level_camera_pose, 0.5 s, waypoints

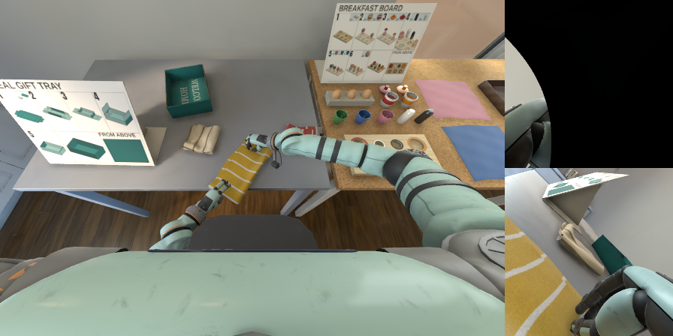R -4 587 369, -27 95 15, -82 -31 48, 6, tips 13 30 104, 18 48 106, 3 49 105. L -100 582 182, 33 79 52, -42 62 -66, 46, tips 13 -10 104, 18 -68 105, 3 -69 105. Base. Head 0 60. Camera 1403, 0 90 43, 100 0 0
R499647342473595515418469548006t500500500i500500500m500500500 L475645295533579552458562434046t500500500i500500500m500500500 B500500500 E500500

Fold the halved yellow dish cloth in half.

R499647342473595515418469548008t500497501 L475650296533579552458562433046 B499499500
